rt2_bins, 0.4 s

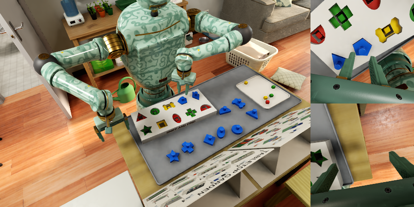R 439 -399 122, 0 0 -100, 1 -100 0, 110. L 374 5 113, -1 -1 -100, -79 -61 1, 30. Base. Camera 959 -399 789, -63 26 -73, 46 88 -9

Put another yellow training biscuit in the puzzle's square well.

0 128 128 128 128 128 128 0 128 128 128 128 128 128 185 131 111 113
